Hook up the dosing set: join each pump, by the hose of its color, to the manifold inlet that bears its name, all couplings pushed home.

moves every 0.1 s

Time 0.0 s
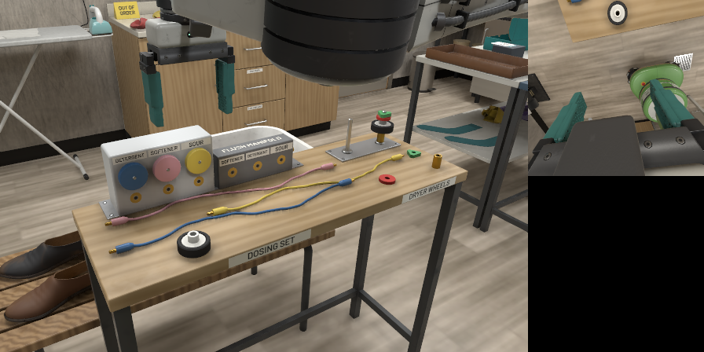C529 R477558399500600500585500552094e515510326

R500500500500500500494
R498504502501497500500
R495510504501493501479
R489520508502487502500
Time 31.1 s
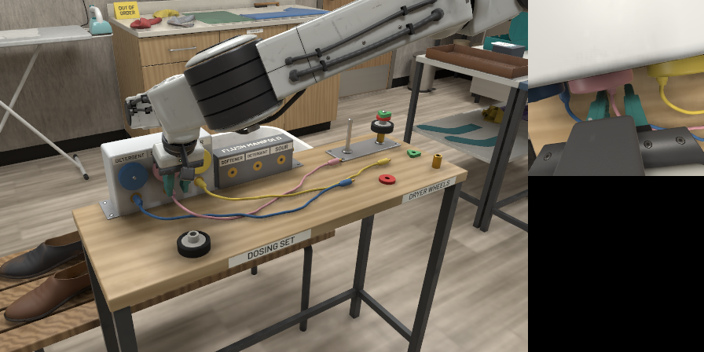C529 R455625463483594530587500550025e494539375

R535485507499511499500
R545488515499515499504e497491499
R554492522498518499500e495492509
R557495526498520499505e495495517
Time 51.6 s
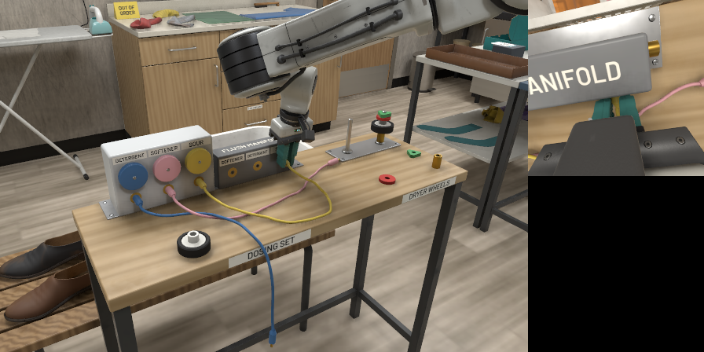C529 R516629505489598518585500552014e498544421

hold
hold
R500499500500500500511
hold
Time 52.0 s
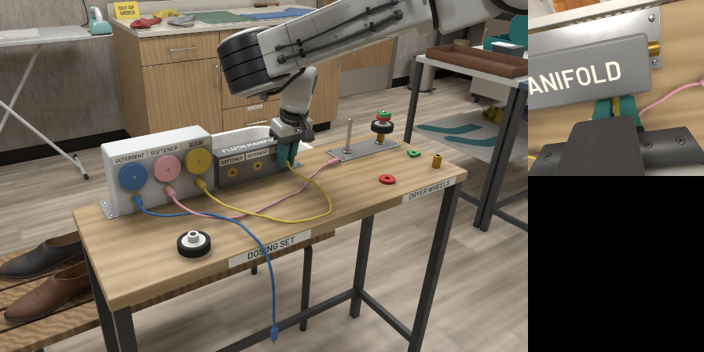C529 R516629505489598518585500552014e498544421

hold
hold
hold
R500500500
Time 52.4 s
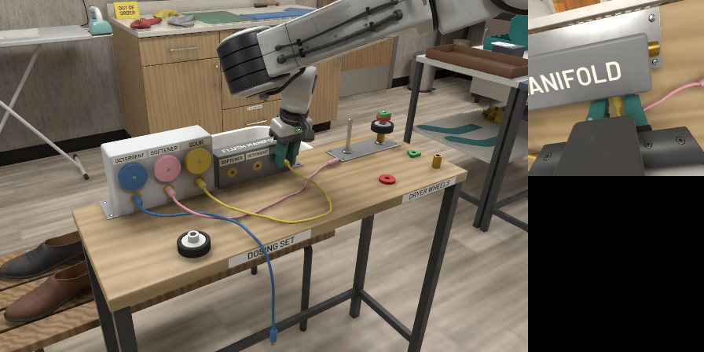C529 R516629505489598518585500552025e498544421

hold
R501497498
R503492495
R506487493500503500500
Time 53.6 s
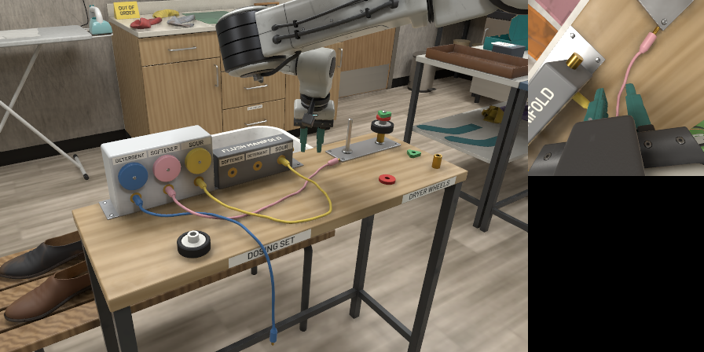C529 R534620509502598521599500488029e497537425

R522507516500530500500
R522510517500530500500e512504522
R521512518500531500500e515506524
R519513517500529500500e515506522
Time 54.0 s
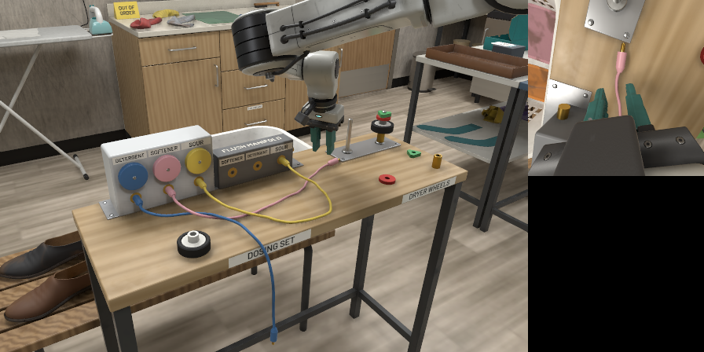C529 R543625517511598517584500446029e502539435

R517512515501526500500
R514509511501520500500
R510506508500514500500
R504502505500507500500
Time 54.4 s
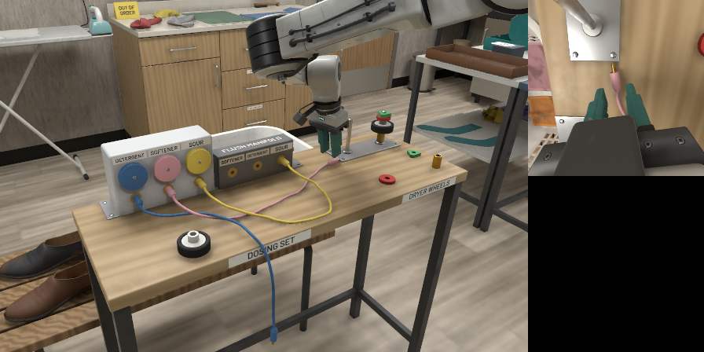C529 R548629521516598513567499426029e508542442

R501500502
hold
hold
R502505501
R504510502
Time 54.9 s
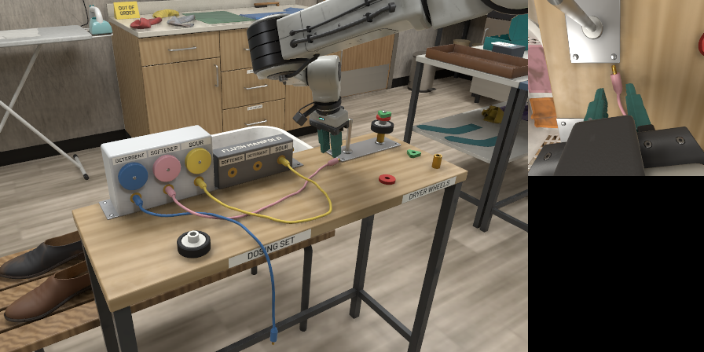C529 R548629521516598514567500425029e508543443

R505515502500499500500
R503517502
R502515501500499501500
R501510500501499501471
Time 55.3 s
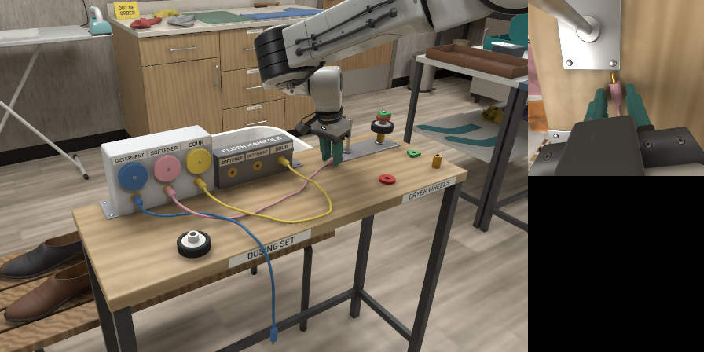C529 R550636522515598514567500426029e512547444

R500505500
R499501500500500500500
hold
hold
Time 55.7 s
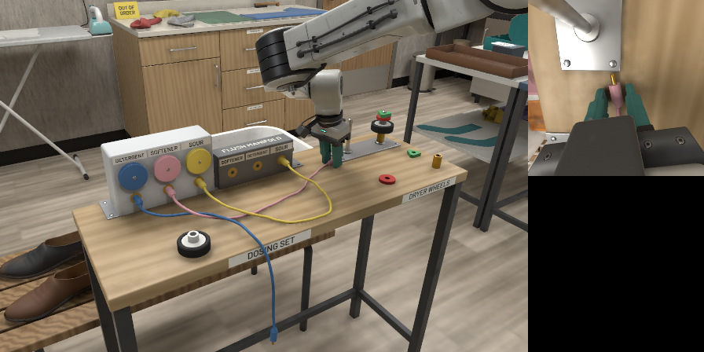C529 R550637522515598514568500426024e512547444

hold
hold
hold
R500499500
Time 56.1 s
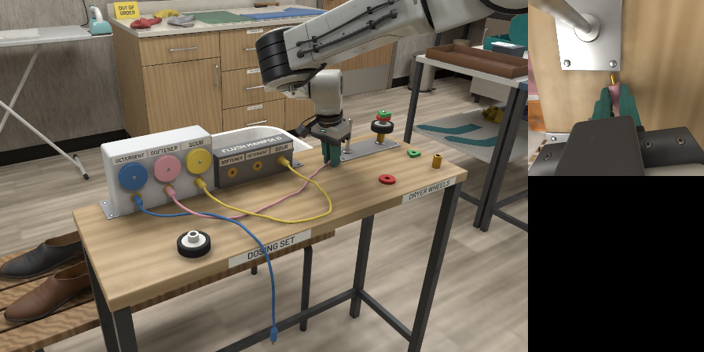C529 R550637522515598514568500426015e512547444

R500493499e496493500
R498485496500498500500e492489497
R493475489500494500500e483484488
R487468480500489499500e476481479
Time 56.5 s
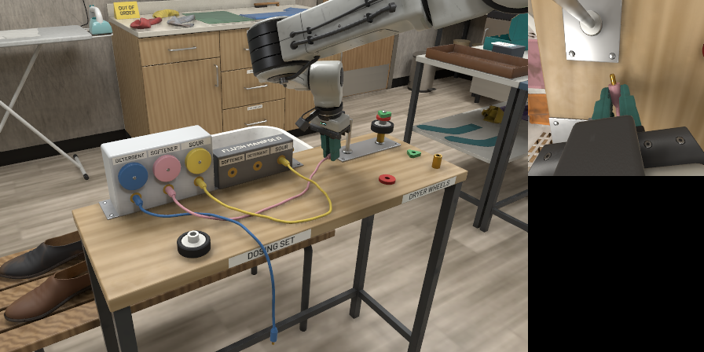C529 R548630519514598516572501431015e508543442

R479464471500482499500
R473464463499477500500
R466472460499474500500
R460481460499471500500e477487451
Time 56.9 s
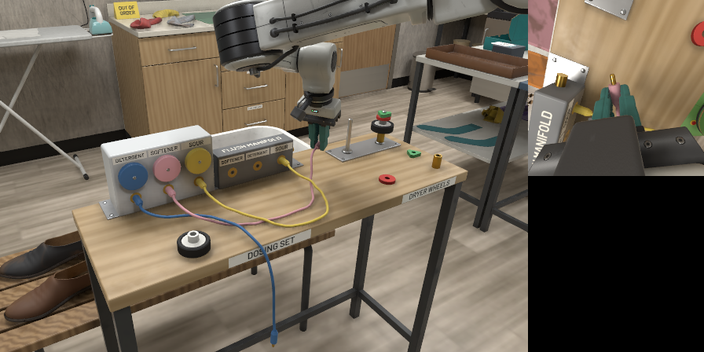C529 R537617506509598519589501455015e496535425

R455490461500468499500e482491450
R452496463500467500500e486493451
R450500464500467500500e491497453
R451503466499468500500e495501456
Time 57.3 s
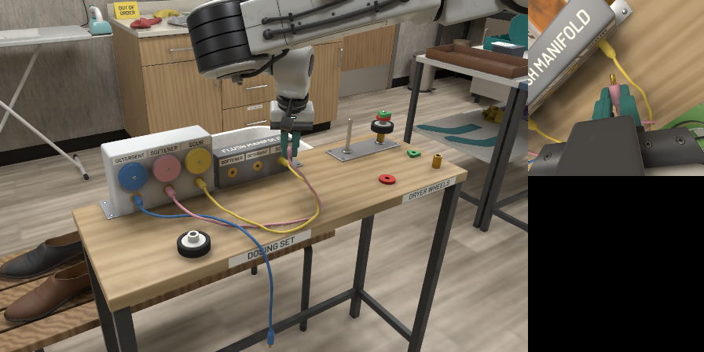C529 R515615488498598521600500507015e490532403

R453510472499471500500e499506464
R457516479500474500500e502509475
R460522487500478500500e504512485
R464525493500482500500e505515494
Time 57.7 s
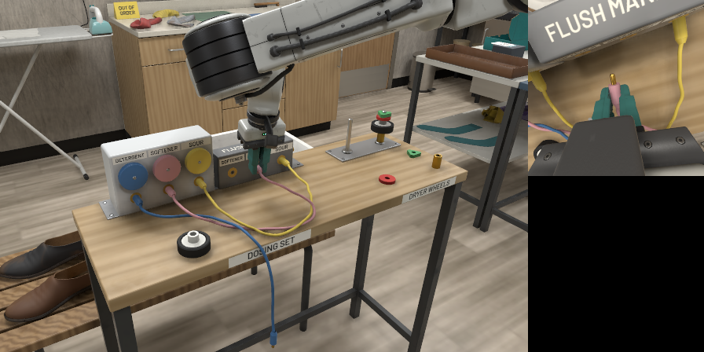C529 R497623479492598519591500542015e491535392

R471523501500487500500e505514503
R477517506500491501500
R485510510
R491505511
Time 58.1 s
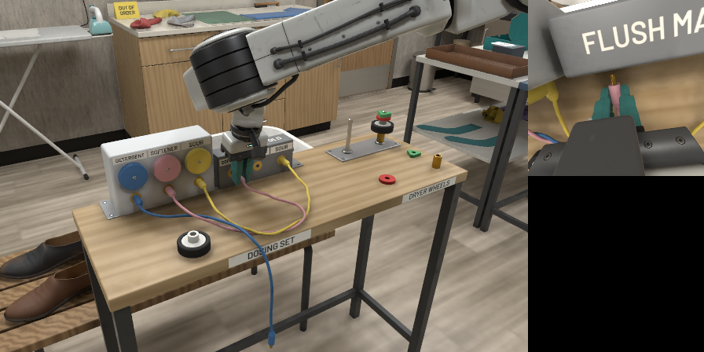C529 R488629482489598518585500552015e492540394

R494501510
R495499509501500500500
R496499506
R497499505
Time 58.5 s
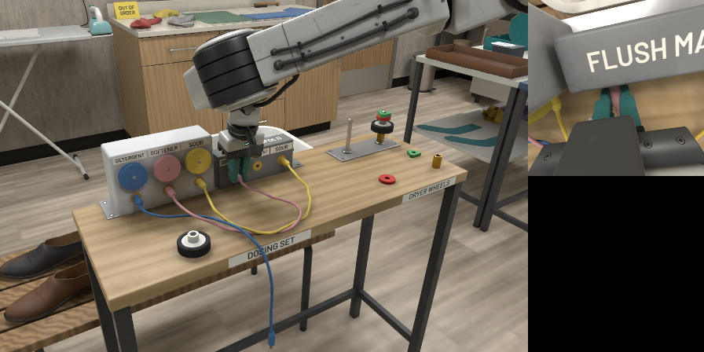C529 R486629485490598518585500552015e493541397

R496499507501500501500
R495499509502500502500
R494498510
R493498512503500502500
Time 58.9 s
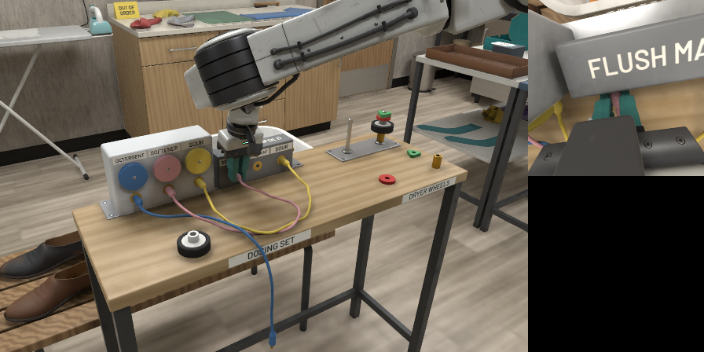C529 R486629486489598517585500552015e493541399

R492498514504500502500
R491498516
R491498516505500503500
hold
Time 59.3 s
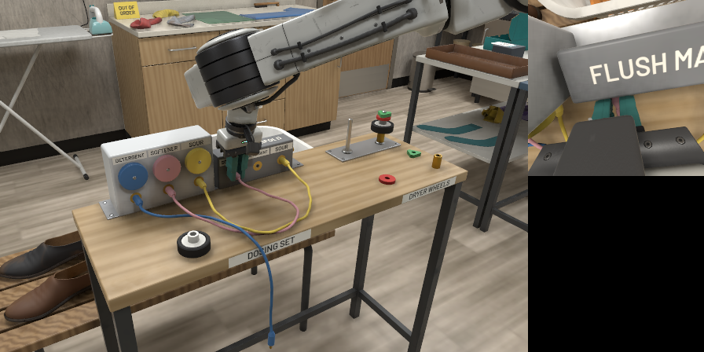C529 R485629487489598517585500552015e493541400

R494498511504500502500
R496498507503500501500
R498499503502500501500e498496499
R500499499501500500500
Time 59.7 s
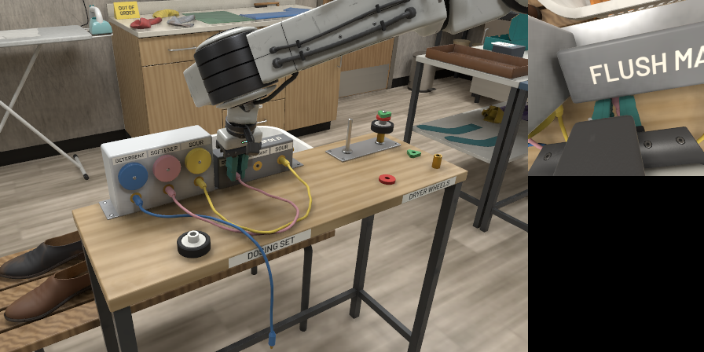C529 R485629487489598517585500552015e493541400

hold
hold
R500499500501500500511
hold
hold
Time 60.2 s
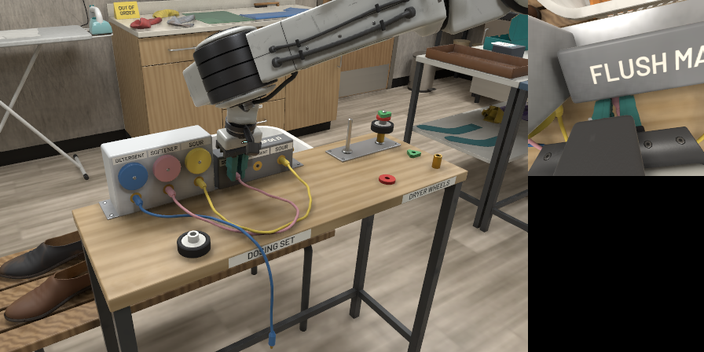C529 R485629487489598517585500552015e493541400

hold
R501500499
hold
hold
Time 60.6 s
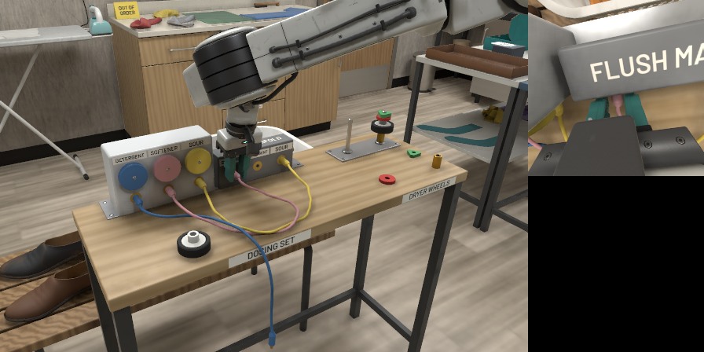C529 R485629486489598518585500552026e493541399

R501495498
R504490494499501500500
R510484488498504500500
R517480481497508499506
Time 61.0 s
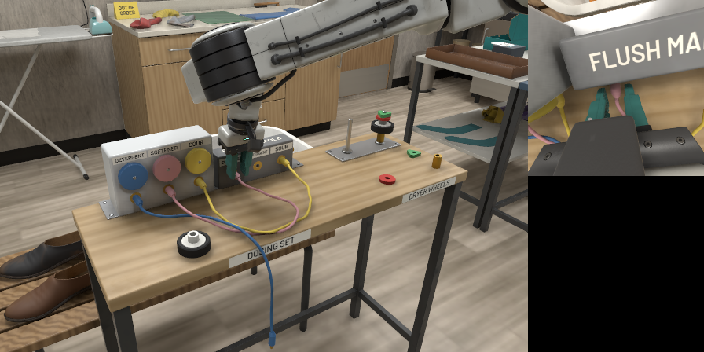C529 R487626484490598517586500550026e492538397

R524477474495513498500
R532478468493518497511e494480481
R538480463491522496500e494477484
R541484460489525497504e494477489
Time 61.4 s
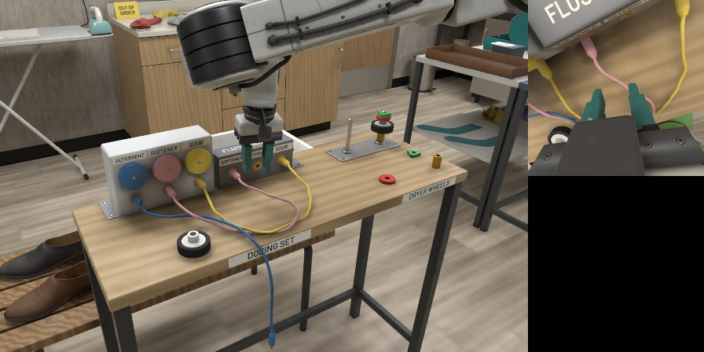C529 R500616471497599510596500528037e489530388

R542490459488527498500
R542497458487528499500
R542505458486529500500
R541512458486529502503e498494520
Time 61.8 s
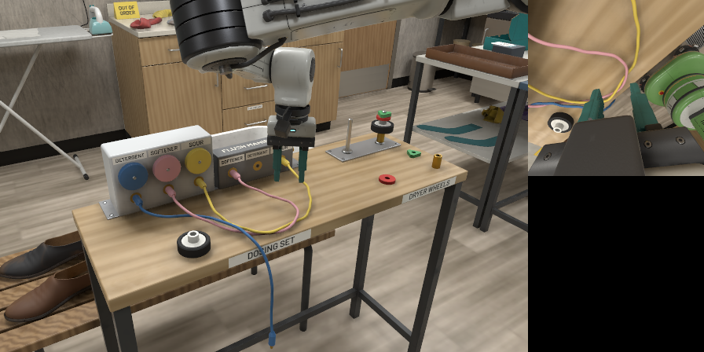C529 R516614456499600495600501493041e488524388

R541516458486529504500
R540517458486529505500
R539518459487529506500
R535520461488528508500
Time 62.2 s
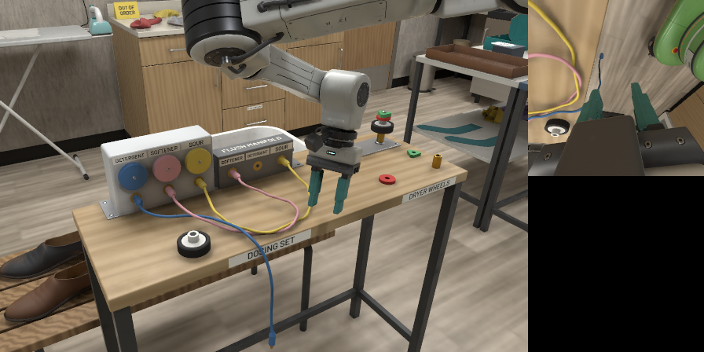C529 R535622436485596476585501447044e489527402

R527526466488526510500
R517532473488524511500
R506540481489521512500
R496546487491518512500
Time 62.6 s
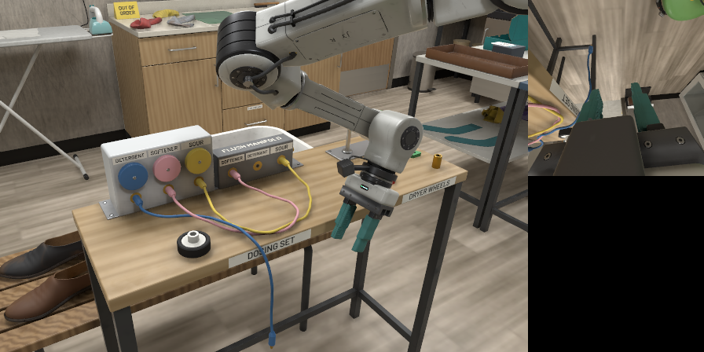C529 R543636424460587470560500420044e498542423

R490550490492517513500
R487551492492517514500e533548506
R486551494493517515500e530558472
R486549494495516514500e528561443
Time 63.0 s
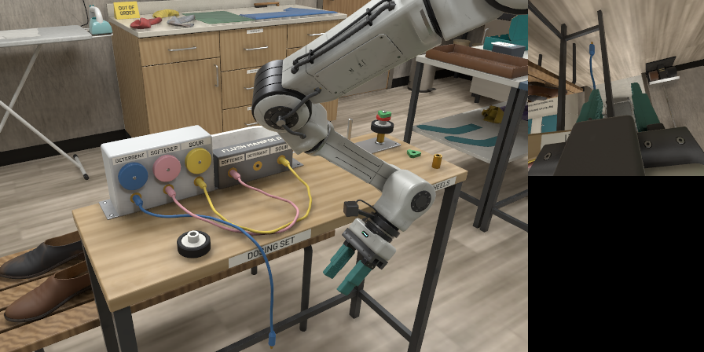C529 R538658421437573474538500408044e511563424

R486541497497513512500e526550437
R485533500498510510500e526539439
R482528504498508509500e524527460
R480528506499507508500e524521471
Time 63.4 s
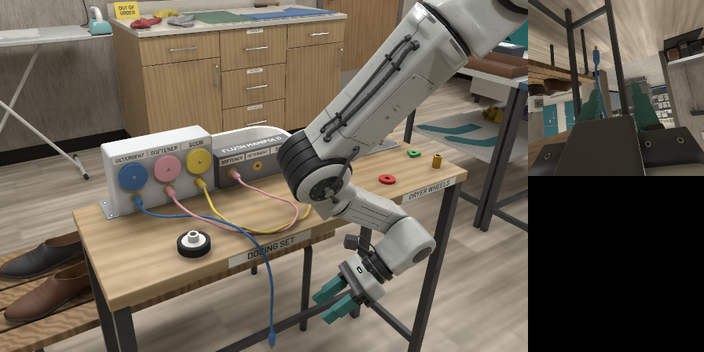C529 R531674420422560482523500403044e523580402

R477528507499508507500e521516481
R477526506500507506500e518512494
R477524507500506505500
R482518507500505504500
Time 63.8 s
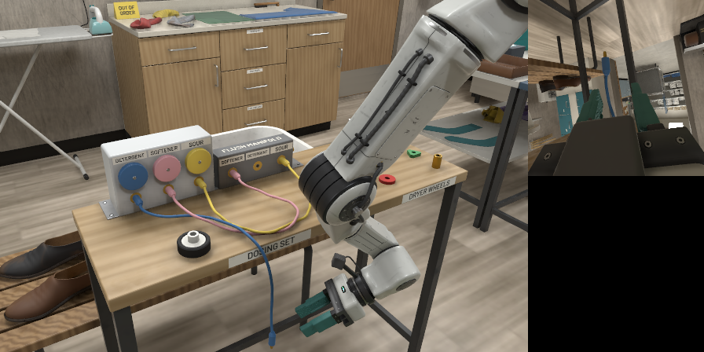C529 R522685423415552489513500401044e532586399

R489512505500503503500
R495506502
R499502500500501500500
hold
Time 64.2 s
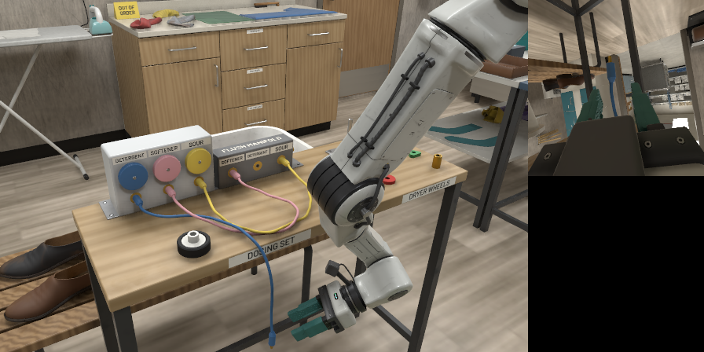C529 R519688424414550492510500400044e534588400

hold
R496503501500500501500
R491507501499500502495
R487511502497500503500
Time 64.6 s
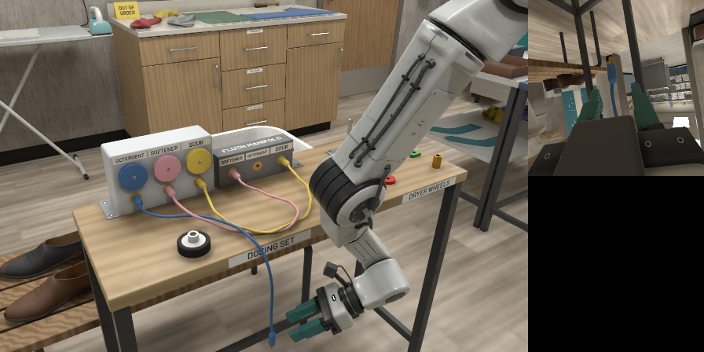C529 R517690424413548492509499400044e536588401

R484514502496500504492
R484514502497500504500
R484513501498500503495
R485510500
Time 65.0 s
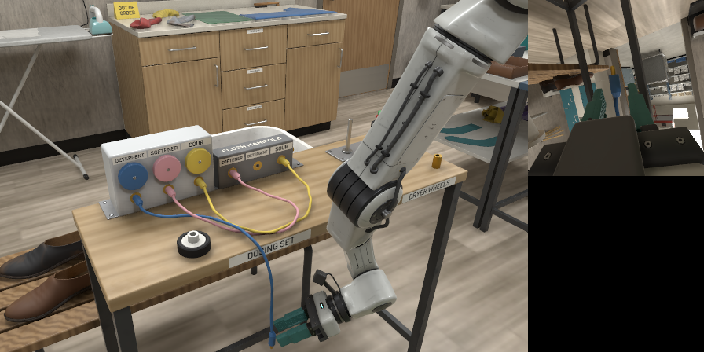C529 R510696425410543489510495401034e544592405

R487507499499500500500
R490505499
R494504499
R497502500
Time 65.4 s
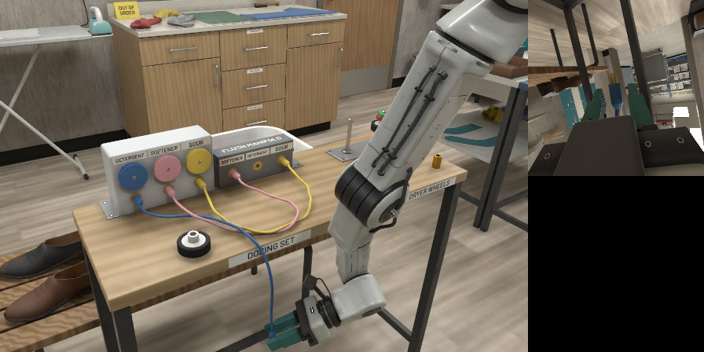C529 R505698424410543489510494401034e547592407

R499500500
hold
R500499500500500500466
hold
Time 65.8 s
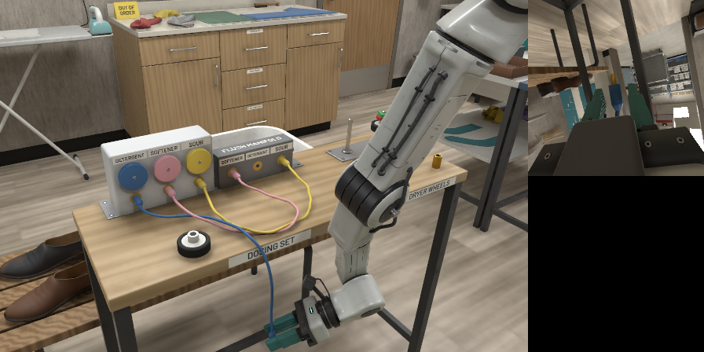C529 R505698424410543489510494401034e547592407

hold
hold
hold
hold
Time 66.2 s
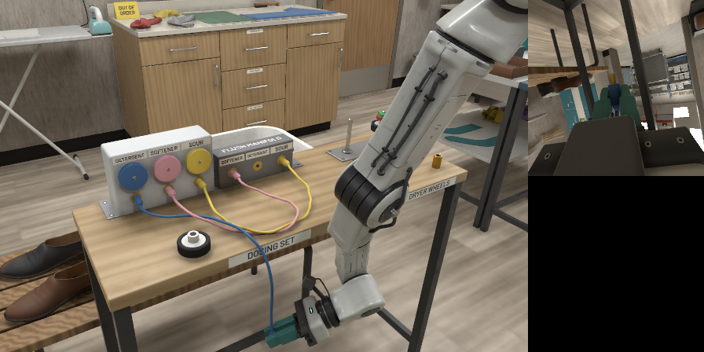C529 R505698424410543489510494401015e547592407

hold
hold
R505495500501499498500
R512489499502498496500
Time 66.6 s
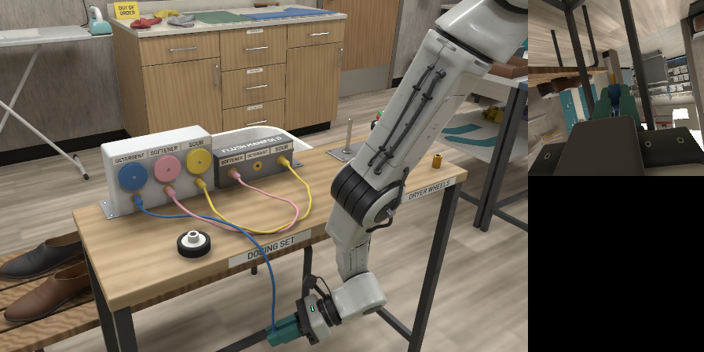C529 R507697424411545488511495401015e545592406

R520481497502497494500
R528475495502495491500
R532470493503494489500
R534468493504494489500
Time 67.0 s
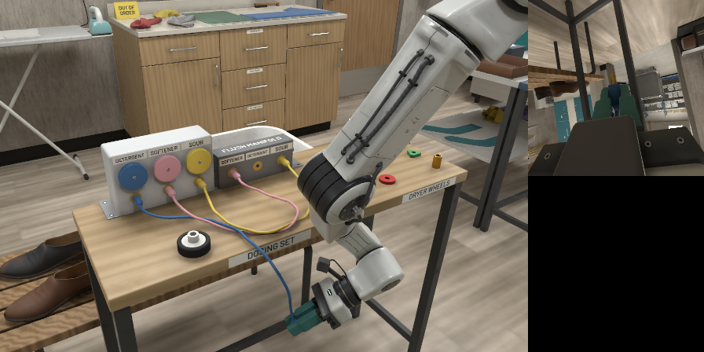C529 R519686422419557485517498401015e530585398

R535466495504493488500
R534464497504492487500e479485480
R530459500505490485500e478482476
R526453504506487482500e477480474
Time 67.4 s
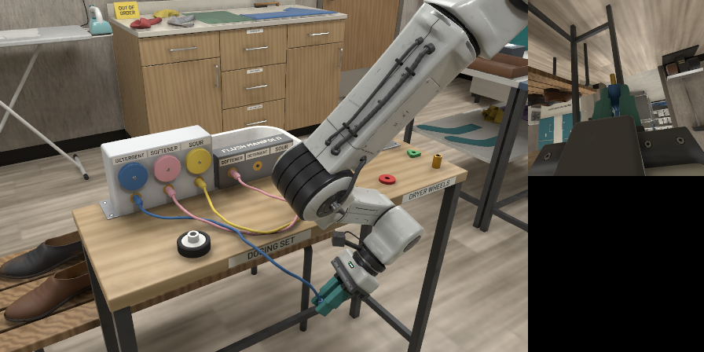C529 R533670421436574480529500404015e520578389

R523448509507485480500e478478470
R521445511509484479500e484479466
R520443511511483479500e490481462
R519443512512482479500e496485461
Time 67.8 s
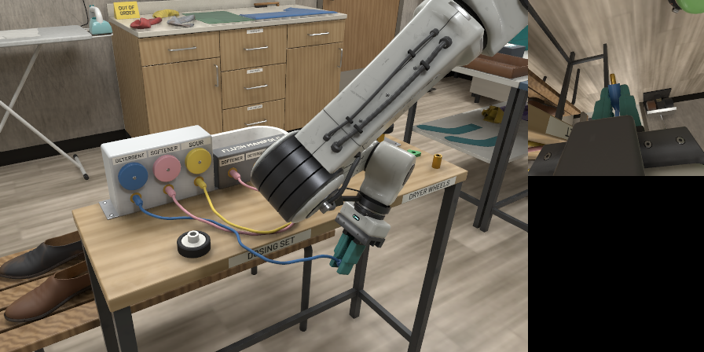C529 R542646425466592481551501414015e513569375

R516447515513482480500e502489463
R511451519514481481500e508494465
R501459527515478483500
R491468535516475485500
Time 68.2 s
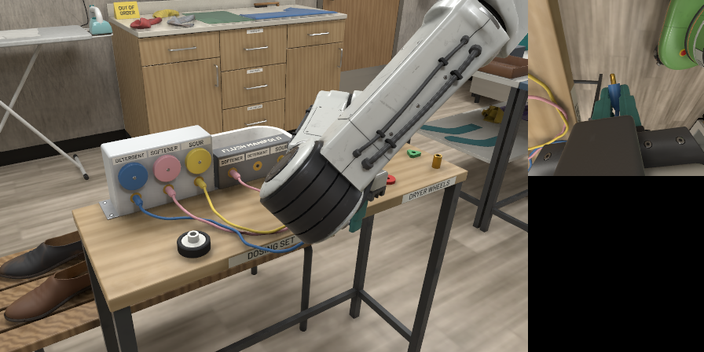C529 R545627434495600495574500433015e516567361

R482475541517474487500
R478478545518473488500e523517493
R477479545519473490500e526520498
R477481545519473493500e526522502
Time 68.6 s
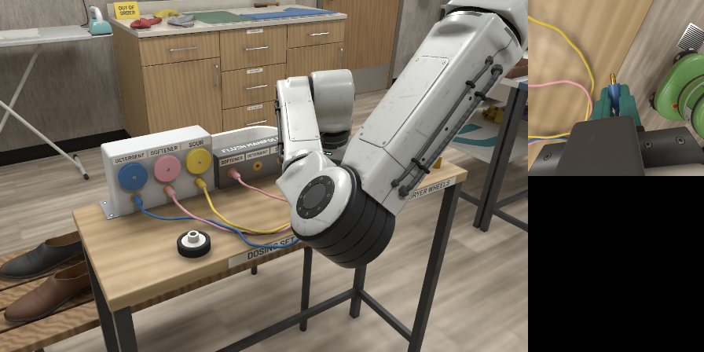C529 R537618450508598519593500462015e525573357

R475486543517473496500e525522508
R474493541515473498500
R472504537511474499500
R470514534507475500500
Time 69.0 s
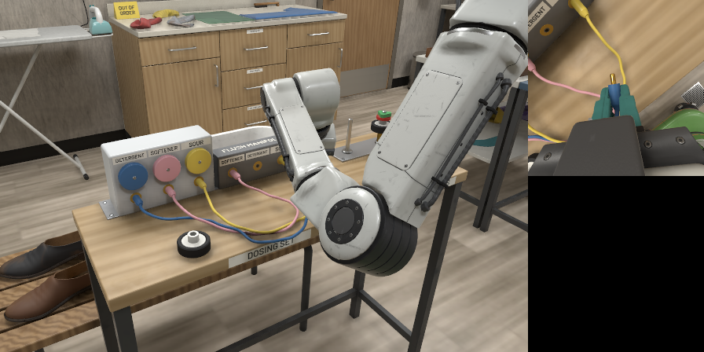C529 R525616469499591542600499505015e535582363

R468520533504475501500
R468521532503475502500e520520533
R469521531503476502500e521519535
R471521530503478502500
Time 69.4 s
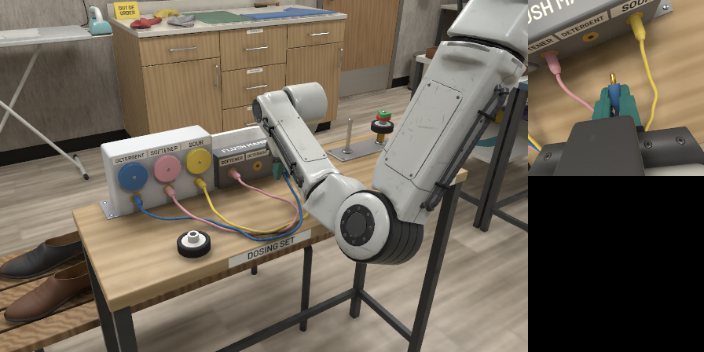C529 R511625482483589542592499539015e542590376

R475518527502483502500
R481515524501488501500
R486509519501493501500
R490504515
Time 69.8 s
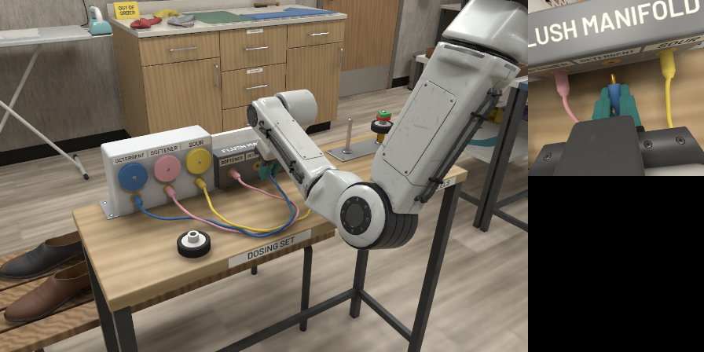C529 R503630491476588541585499553015e544592388

R492501511
R495500509
R497500507
R498500505
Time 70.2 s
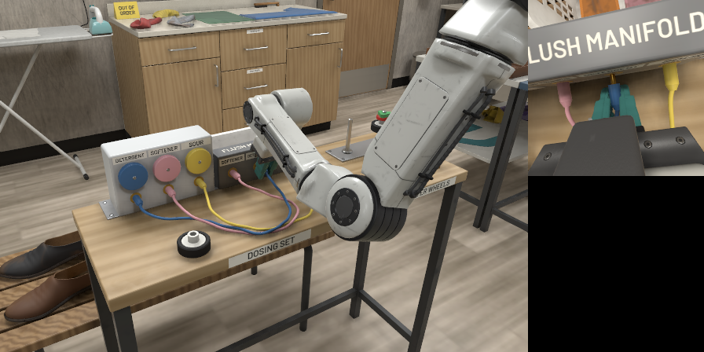C529 R502631493476588540585500553015e541591391

hold
hold
R500500503
R502501501
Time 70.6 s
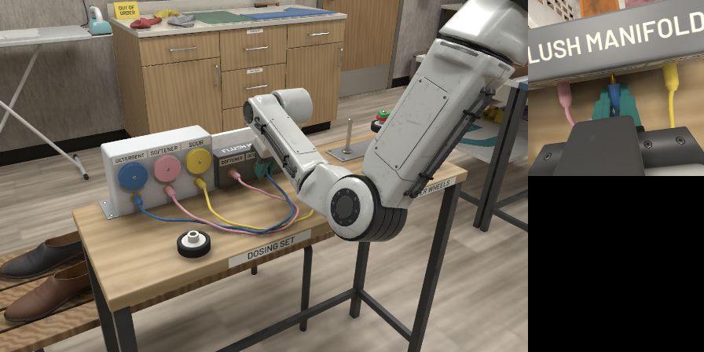C529 R502631493475588540585500553015e541591391

R503501500
hold
R500500501
R499500503
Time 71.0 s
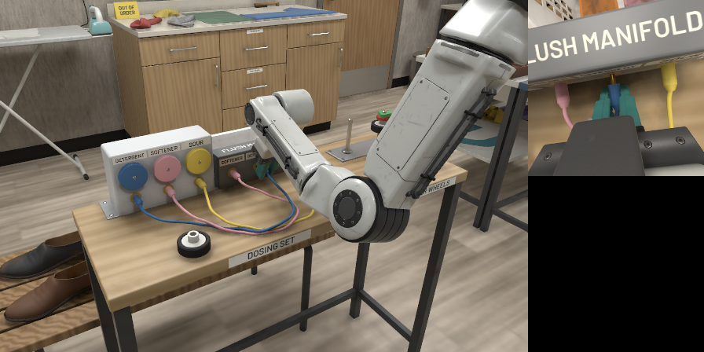C529 R502631494475588541585500552015e542592391

R498499504
R498499504
hold
hold
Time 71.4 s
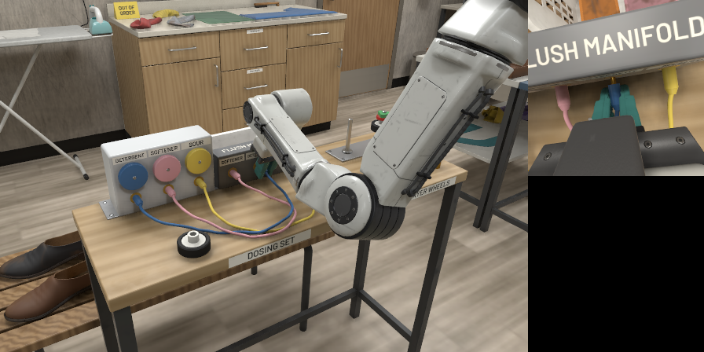C529 R502631495475588540585500553015e541591392

R498499504502500501500
R496498507
R495498509502501501500
R495498509502501502500
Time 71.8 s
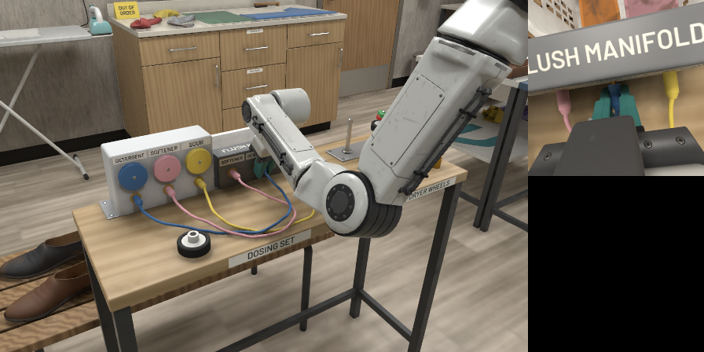C529 R501631496475588540585500553015e540590393

R494498510
R494497511503500502500
R495497510
R494497511
R495498509
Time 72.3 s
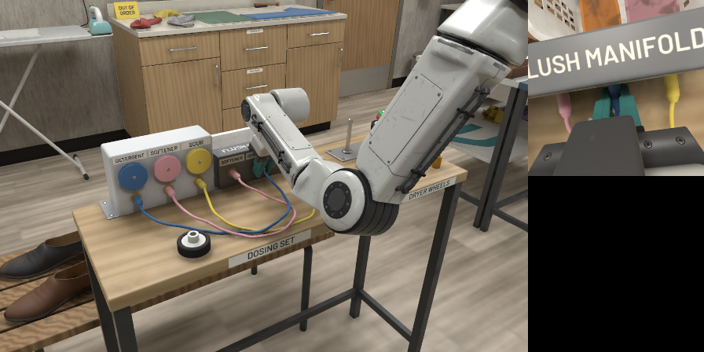C529 R500631497475588540585500553015e539590394

R497498506502500501500
R499498502501500500500
R501499499
R502499499500500500500
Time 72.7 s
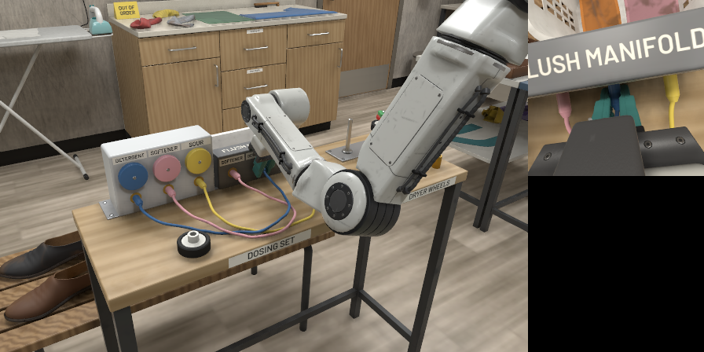C529 R500631497475588541585500553015e539590393

hold
hold
R500499500 B500500500
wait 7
R500500500500500500511
